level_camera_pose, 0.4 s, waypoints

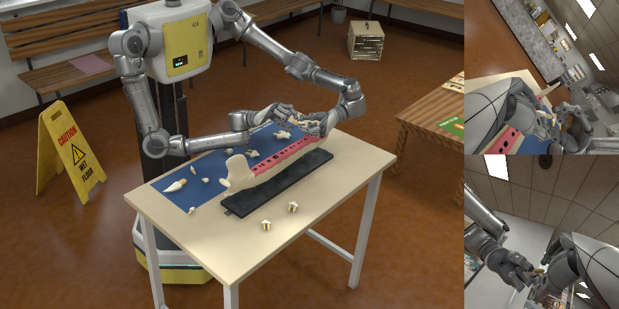R 217 830 1402, 84 28 -47, 21 -96 -20, 13, tips 16 30 122, 18 72 124, 7 47 75, -11 44 65. L 229 837 1407, -98 11 17, 14 -23 96, 1, tips 18 -39 122, 19 -64 123, 7 -48 68, -11 -47 60. Base. Camera 1064, -1 57 82, 100 1 0
R554708601584528453521404480013t500500500i500500500m500500500r500500500 L557709602402511517514477596001t500500500i500500500m500500500r500500500 B500500500

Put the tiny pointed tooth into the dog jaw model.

R535703595584528453521404480030t498489500i499511499m499500504r500499506 L565712609413543524522490597000t500492497i501508496
